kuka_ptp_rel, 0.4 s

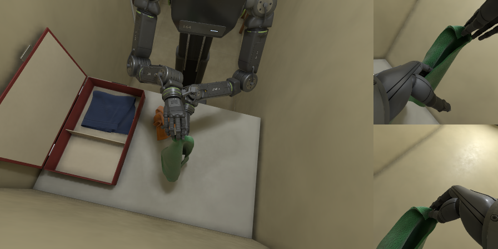R joints 34 12 -30 114 -13 -50 33, 621 -50 547, 83 18 -53, 52 11 85, 1, tips 14 32 105, 19 45 106, 4 46 107, -10 38 102, -23 40 92. L joints 33 10 -60 98 -37 -56 152, 580 -85 406, 64 -76 -14, -76 -65 0, 71, tips 13 3 105, 18 -81 106, 3 -81 105, -10 -81 102, -23 -79 90. Torso joints 935. Base. Camera 792 -73 1097, -36 7 -93, -8 99 10

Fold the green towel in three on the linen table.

R: GRIP(0.0)
